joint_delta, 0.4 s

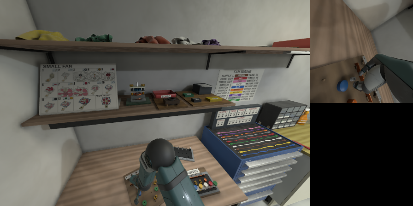R joints -32 44 121 -25 -24, 491 273 44, 20 -16 -97, 62 78 0, 11, tips 15 28 124, 15 65 125, 6 43 74. Torso joints 703. Base. Camera 33 170 872, 92 -4 -39, -4 -100 0

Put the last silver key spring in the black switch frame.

R495524491485502500t500500500i500500500m500500500 B500500500
